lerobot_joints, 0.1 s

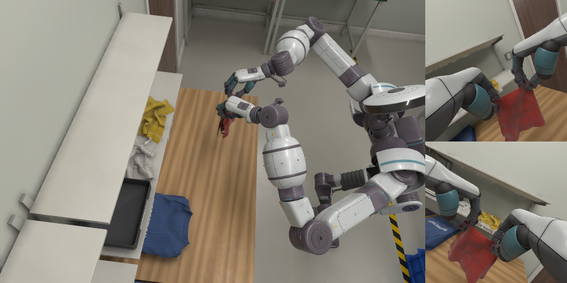R joints 147 45 -86 113 59 -68 72, 797 -58 1181, 37 19 -91, 92 7 39, 0, tips 24 51 152, 31 71 155, 6 70 154. L joints 124 41 -58 107 62 -71 46, 813 51 1181, 31 -28 -91, -87 30 -39, 0, tips 21 -52 151, 29 -72 154, 6 -70 153. Torso joints 295. Base. Camera 852 932 2194, 1 -59 -81, -99 -10 7
{"right_j1.pos": 146.8, "right_j2.pos": 45.0, "right_j3.pos": -86.4, "right_j4.pos": 112.5, "right_j5.pos": 59.5, "right_j6.pos": -68.1, "right_j7.pos": 72.3, "right_grip.pos": 0, "right_thumb_x.pos": 23.8, "right_thumb_y.pos": 50.9, "right_thumb_z.pos": 151.6, "right_index_x.pos": 30.6, "right_index_y.pos": 70.7, "right_index_z.pos": 154.5, "right_middle_x.pos": 6.5, "right_middle_y.pos": 69.7, "right_middle_z.pos": 154.0, "left_j1.pos": 123.7, "left_j2.pos": 41.5, "left_j3.pos": -57.9, "left_j4.pos": 107.2, "left_j5.pos": 62.3, "left_j6.pos": -70.5, "left_j7.pos": 46.2, "left_grip.pos": 0, "left_thumb_x.pos": 20.7, "left_thumb_y.pos": -52.4, "left_thumb_z.pos": 150.7, "left_index_x.pos": 29.4, "left_index_y.pos": -71.6, "left_index_z.pos": 154.2, "left_middle_x.pos": 6.4, "left_middle_y.pos": -70.3, "left_middle_z.pos": 152.7, "t1.pos": 295.1, "forward.pos": 0.0, "left.pos": 0.0, "turn_left.pos": 0.0}

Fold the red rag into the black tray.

{"right_j1.pos": 147.6, "right_j2.pos": 45.5, "right_j3.pos": -84.8, "right_j4.pos": 110.9, "right_j5.pos": 62.7, "right_j6.pos": -64.4, "right_j7.pos": 66.9, "right_grip.pos": 0, "right_thumb_x.pos": 24.3, "right_thumb_y.pos": 70.6, "right_thumb_z.pos": 143.7, "right_index_x.pos": 29.0, "right_index_y.pos": 55.5, "right_index_z.pos": 148.4, "right_middle_x.pos": 6.8, "right_middle_y.pos": 62.2, "right_middle_z.pos": 150.5, "left_j1.pos": 126.2, "left_j2.pos": 41.2, "left_j3.pos": -57.6, "left_j4.pos": 108.5, "left_j5.pos": 60.1, "left_j6.pos": -74.4, "left_j7.pos": 50.6, "left_grip.pos": 0, "left_thumb_x.pos": 24.4, "left_thumb_y.pos": -68.3, "left_thumb_z.pos": 144.6, "left_index_x.pos": 29.0, "left_index_y.pos": -55.8, "left_index_z.pos": 148.1, "left_middle_x.pos": 6.6, "left_middle_y.pos": -66.3, "left_middle_z.pos": 150.9, "t1.pos": 294.3, "forward.pos": 0.2, "left.pos": 0.1, "turn_left.pos": 0.0}
